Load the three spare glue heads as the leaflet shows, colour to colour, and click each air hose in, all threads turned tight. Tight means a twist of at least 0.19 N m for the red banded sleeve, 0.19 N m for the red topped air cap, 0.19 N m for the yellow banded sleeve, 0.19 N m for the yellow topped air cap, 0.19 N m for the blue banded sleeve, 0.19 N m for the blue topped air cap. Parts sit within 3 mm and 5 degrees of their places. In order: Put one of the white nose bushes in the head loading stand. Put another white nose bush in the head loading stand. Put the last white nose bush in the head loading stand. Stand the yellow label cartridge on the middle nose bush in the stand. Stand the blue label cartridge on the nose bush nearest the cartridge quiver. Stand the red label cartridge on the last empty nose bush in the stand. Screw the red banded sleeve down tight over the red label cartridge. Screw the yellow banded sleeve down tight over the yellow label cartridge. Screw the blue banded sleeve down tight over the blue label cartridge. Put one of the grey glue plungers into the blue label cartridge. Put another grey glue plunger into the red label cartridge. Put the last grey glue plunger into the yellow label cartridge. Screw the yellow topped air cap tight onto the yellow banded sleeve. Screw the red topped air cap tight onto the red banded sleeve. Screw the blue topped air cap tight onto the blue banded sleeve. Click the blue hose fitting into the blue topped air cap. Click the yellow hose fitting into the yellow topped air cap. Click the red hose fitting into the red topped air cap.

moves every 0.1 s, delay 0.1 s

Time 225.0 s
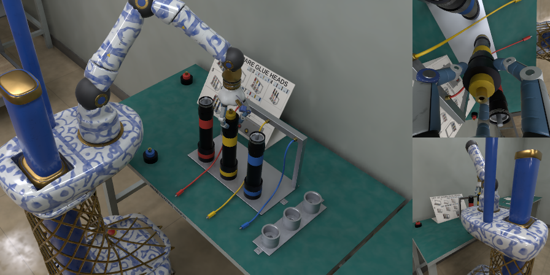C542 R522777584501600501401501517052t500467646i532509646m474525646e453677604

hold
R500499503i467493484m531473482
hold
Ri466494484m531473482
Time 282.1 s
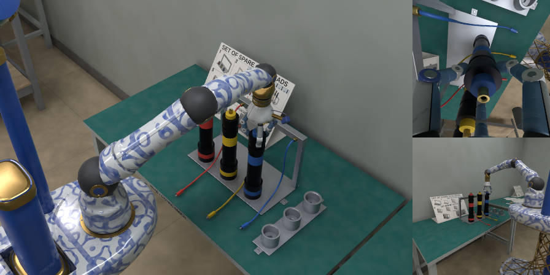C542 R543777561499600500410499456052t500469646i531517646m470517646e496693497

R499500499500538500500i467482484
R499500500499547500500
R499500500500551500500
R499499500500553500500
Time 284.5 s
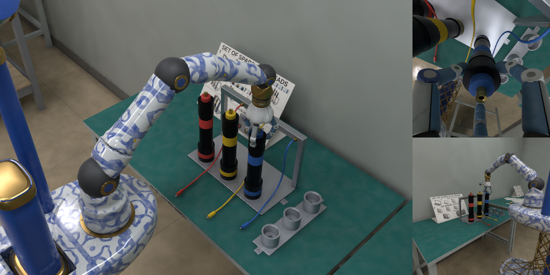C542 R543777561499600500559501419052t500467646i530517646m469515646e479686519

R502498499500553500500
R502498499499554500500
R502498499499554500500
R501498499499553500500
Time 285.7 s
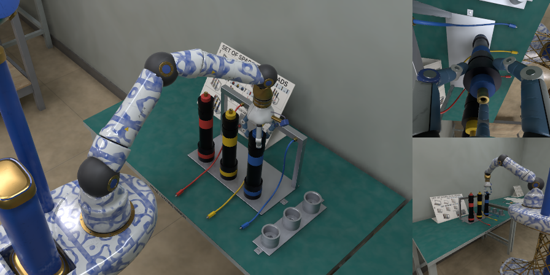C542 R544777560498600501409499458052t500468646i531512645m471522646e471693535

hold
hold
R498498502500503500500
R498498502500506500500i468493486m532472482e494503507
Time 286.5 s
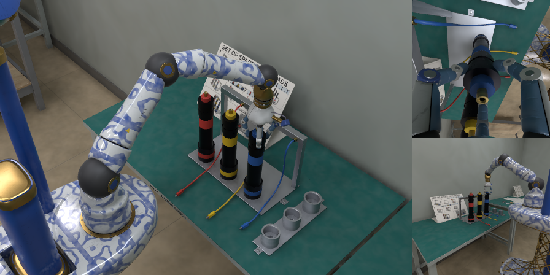C542 R544777560498600501408499461052t500468645i531512645m470522646e471692534

Ri466499486m528468481
R499499501
hold
Rt500517494i477497492m522479489
R499498501t500504499i495500499m505494499
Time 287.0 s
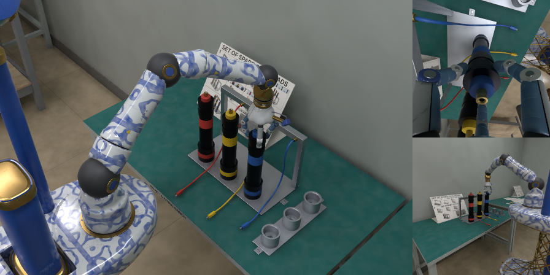C542 R544777560498600501410499457052t500468646i530513645m469521647e472691532

R499496501t500499500i501500500m499500500
Rt500499500i501501500m499500500
R499495500t500499500i500501500m498500500
R500491500t500498500i500502500m498501500
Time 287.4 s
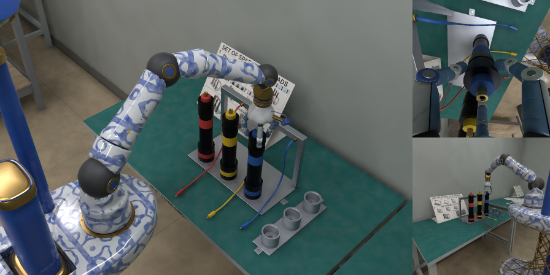C542 R543776560498600501409499458057t500466646i533514646m467522647e472690532

R500485500t500493500i505505500m494502500
R500476500t500489500i509509500m492503500
R500472500i507507500m494501500e495495499
R500477499e495497501
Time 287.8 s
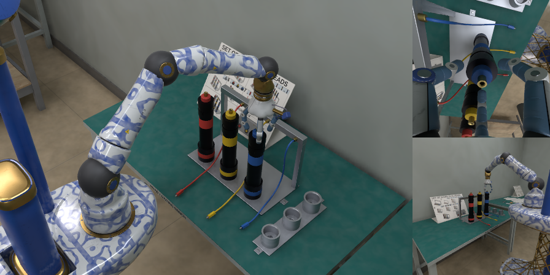C542 R543769560499600501409499458071t500457646i538520646m461524647e471688531

R500485500e497499500
R500493500m500499500
hold
hold
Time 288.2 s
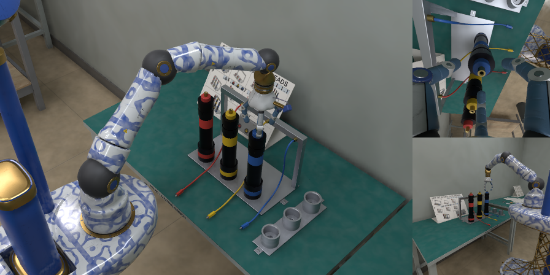C542 R543763560498600501409499458076t500454646i540522646m460523647e470687531

hold
hold
R500498495500497500500t500504501i496499501m504498500
R500496488500493500500t500509501i492496501m508495500
R500499476500488500500t500512500i490494500m511494499
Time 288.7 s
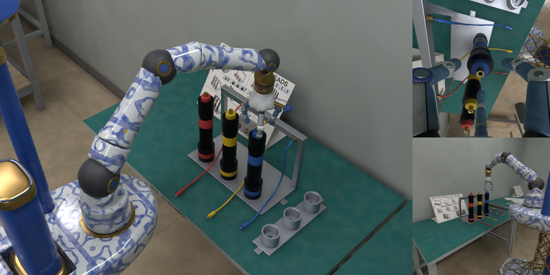C542 R543763559498600501410499456073t500456647i539522647m461522647e470687530

R499506466500482500500t500512500i489494500m511494500
R499518461500478500500t500513500i489494500m511494500
R498530459500475499500t500503499i497498499m503498499
R498541461500473499500t500512496i486492495m514492495
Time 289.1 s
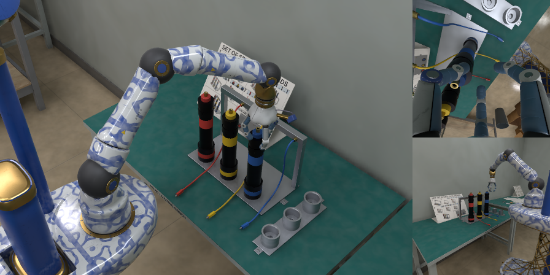C542 R544768544499600501426499433044t500471647i526515647m474515647e469682525

R496548467500472500500t500503500i497498500m504498500
R495552473500471500500t500506499i493496498m507496498
R495553478500470499500t500513495i484491492m516491492
R493554483501468499500t500501500i499499500m501499500
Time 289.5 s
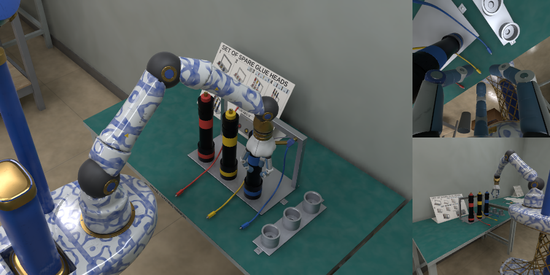C542 R543789531499600500460500408028t500477645i519511645m481511645e474683520

R492553486501468499500t500495502i505503503m494503503
R492552489500467499500
R491552491500466499500
R490552494500466499500
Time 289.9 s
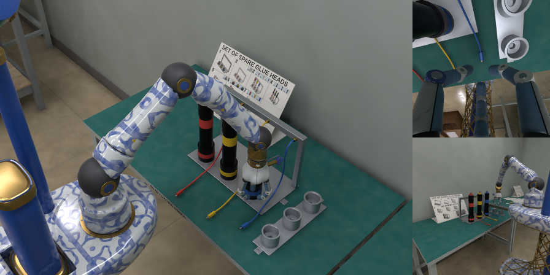C542 R540812525499600500507500400031t500476646i520512646m480511646e483689518

R490551495501467499500
R491546497501470500500
R492540498500473500500
R495528499500480499500
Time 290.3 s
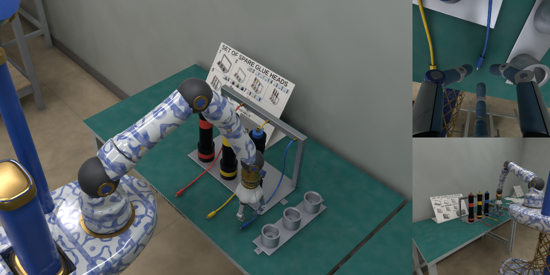C542 R536833523499600500551500414033t500475646i521512646m478512646e493700515

R496518499501488499500
R498508499501495500500
hold
R500500500
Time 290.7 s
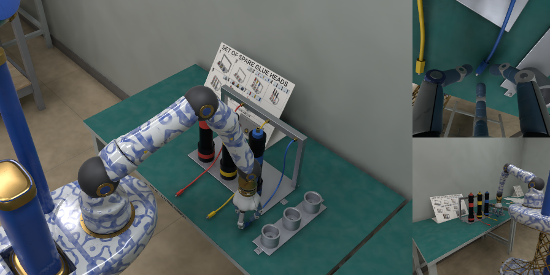C542 R534840523500600500565500424033t500475646i521512646m478512646e497705514

hold
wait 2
R501501500
R502502499500501500500
R503503498500502499500
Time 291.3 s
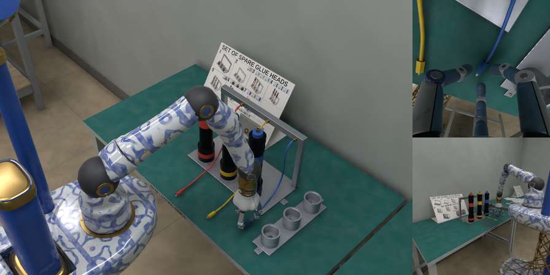C542 R534840523500600500564500423033t500475646i521512646m478512646e497705514

R503503497500503499500
R502504498499503500500
R502505499
R501505500500501500500
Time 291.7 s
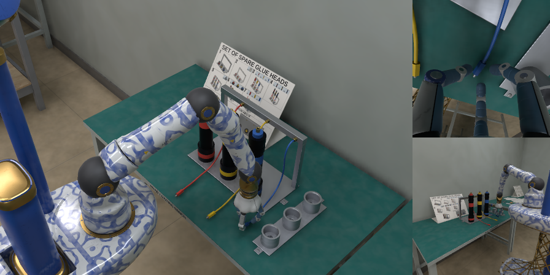C542 R536842522500600500561500421033t500475646i521512646m478512646e498707514

R500505499
R500506500
R500506500
R500505500
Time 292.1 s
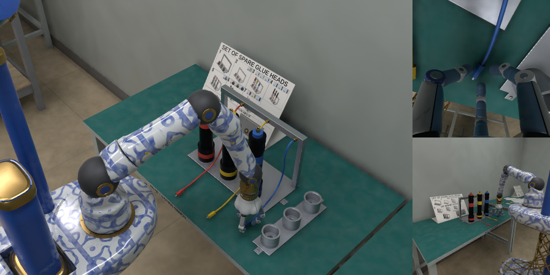C542 R536844522500600500561500421033t500475646i521512646m478512646e499709514

R500505500
R500506500
R500506500
R500505500
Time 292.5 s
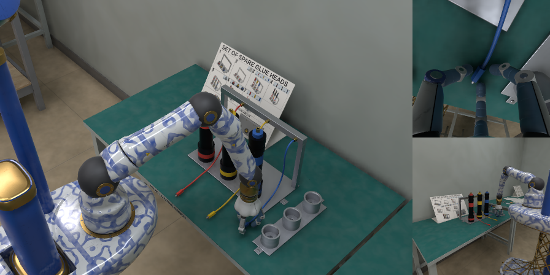C542 R536847522500600500561500421033t500475646i521512646m478512646e500711515

R500499500
Rt500500501i501500501
hold
hold
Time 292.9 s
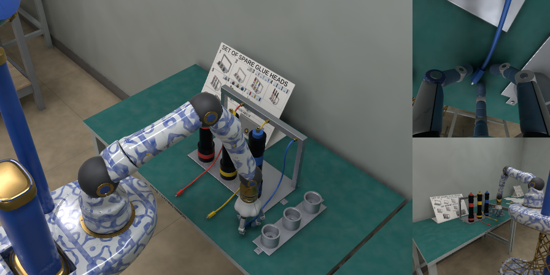C542 R536847522500600500561500421034t500475646i522513646m478512646e500711515

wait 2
R500499499t500504500i497498500m502499501
Rt500506500i495497500m504498501
Rt500506500m504498500
Rt500506500i495497500m505497500
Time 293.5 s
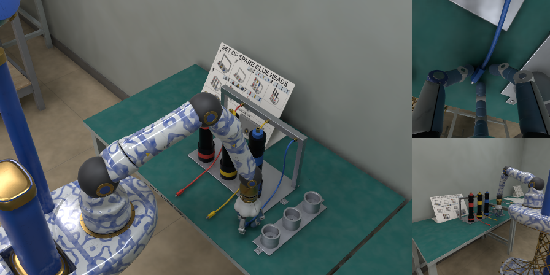C542 R536847522500600500561500421029t500478647i520511647m479512647e500711514

Rt500506500i495497500m505497500
Rt500506500i495497500m505497500
Rt500503498i497499498m503498498
Rt500506497i494496496m506496496
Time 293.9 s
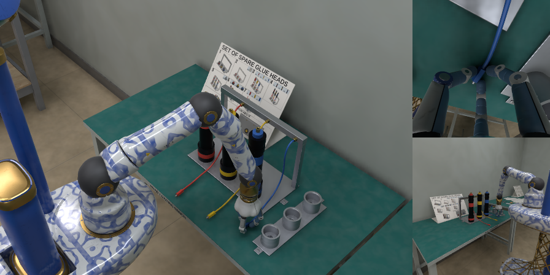C542 R536847522500600500561500421020t500483648i516509648m484510648e500711514

Rt500506496i493495495m506495496
Rt500507497i494495497
Ri495496498m505496498
hold
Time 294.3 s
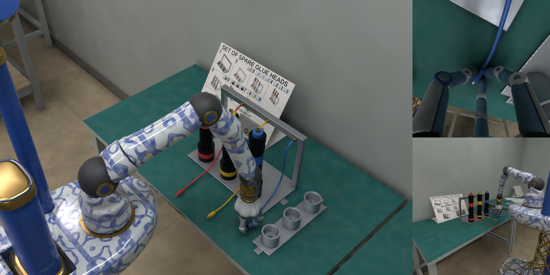C542 R536847522500600500561500421013t500484647i511508645m488508645e500711514

Rm504497498
R500499500
R500495500
R500489501500500498500
R500479502501500494500
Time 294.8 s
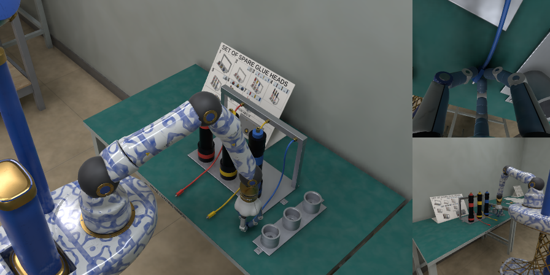C542 R536846522500600500561500421012t500485647i510508645m489508645e500710514

R501469504501500490500
R501460506502500484500
R502453508503501478500
R502450510504501474500
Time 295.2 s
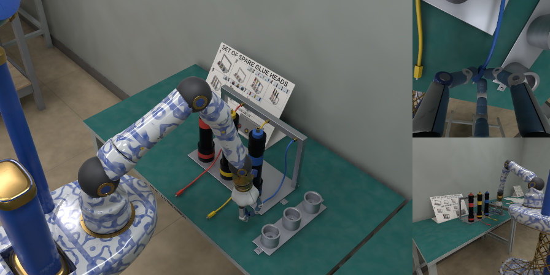C542 R537831524520598503560490420011t500485647i510508645m489508645e493698514

R503450511505500472500
R503450512507500473500
R504450513509500474500
R504450513511499475500
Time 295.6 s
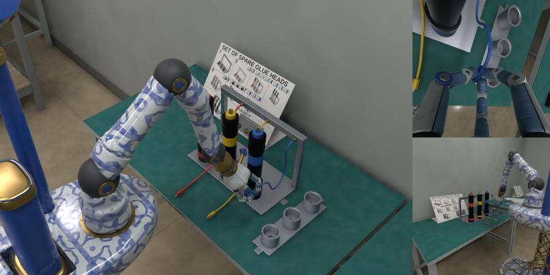C542 R539808529556582512552477418011t500485647i510508645m490508645e480681511

R504449515513498476500e484483489
R504449516514497478500
R504450519515496480500
R504450521517495482500
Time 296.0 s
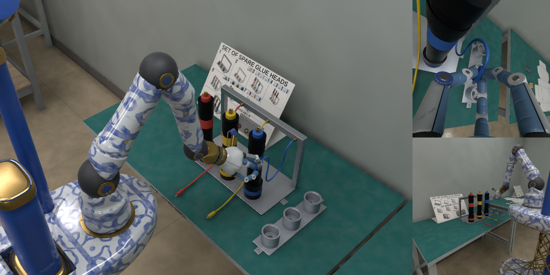C542 R541786536578556528547477415011t500485647i510508645m490508645e472673506

R503452524518494483500
R502457527519493484500
R502463531520492484500
R501472530519492486500
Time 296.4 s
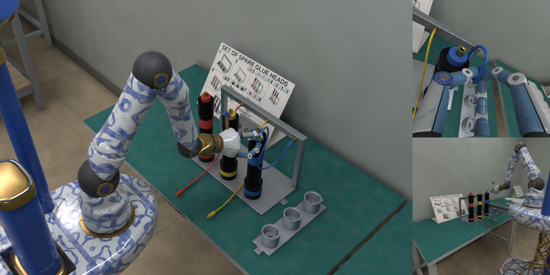C542 R542765547585527546550489414011t500485647i510508645m490508645e469670502

R501482527517493487500
R501490520513495490500
R500497514508496494500
R500499507504498496500
